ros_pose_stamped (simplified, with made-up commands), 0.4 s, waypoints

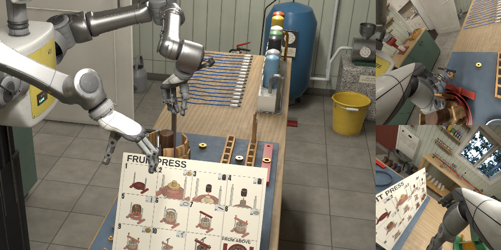R 535 -426 362, 0 0 -100, 100 0 0, 104, tips 9 -10 133, 25 112 135, 7 113 135, -11 113 131. L 562 73 282, 14 -12 -98, 77 -61 18, 22, tips 15 -30 134, 25 -68 136, 7 -68 135, -11 -44 71. Base. Camera 898 -1660 1110, -15 88 -45, 98 18 2
right_pose: {position: {x: 0.5350, y: -0.4263, z: 0.3623}, orientation: {x: -0.707, y: -0.707, z: 0.000, w: 0.001}}
right_gripper: {position: 0.1037}
right_thumb: {thumb_x: 0.0088, thumb_y: -0.0100, thumb_z: 0.1331}
right_index: {index_x: 0.0249, index_y: 0.1122, index_z: 0.1349}
right_middle: {middle_x: 0.0065, middle_y: 0.1127, middle_z: 0.1353}
right_ring: {ring_x: -0.0114, ring_y: 0.1131, ring_z: 0.1313}
left_pose: {position: {x: 0.5619, y: 0.0729, z: 0.2819}, orientation: {x: 0.896, y: 0.435, z: 0.037, w: 0.085}}
left_gripper: {position: 0.0219}
left_thumb: {thumb_x: 0.0152, thumb_y: -0.0303, thumb_z: 0.1341}
left_index: {index_x: 0.0251, index_y: -0.0684, index_z: 0.1357}
left_middle: {middle_x: 0.0068, middle_y: -0.0683, middle_z: 0.1348}
left_ring: {ring_x: -0.0108, ring_y: -0.0437, ring_z: 0.0710}
base: {forward: 0.0000, left: 0.0000, turn_left: 0.000}

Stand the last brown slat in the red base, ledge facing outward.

right_pose: {position: {x: 0.5364, y: -0.4258, z: 0.3620}, orientation: {x: -0.707, y: -0.707, z: 0.001, w: 0.001}}
left_pose: {position: {x: 0.6459, y: 0.1170, z: 0.2700}, orientation: {x: 0.689, y: 0.717, z: 0.038, w: 0.093}}
left_gripper: {position: 0.0218}
left_thumb: {thumb_x: 0.0154, thumb_y: -0.0305, thumb_z: 0.1341}
left_index: {index_x: 0.0251, index_y: -0.0684, index_z: 0.1348}
left_ring: {ring_x: -0.0108, ring_y: -0.0436, ring_z: 0.0705}
base: {forward: 0.0001, left: -0.0001, turn_left: 0.000}
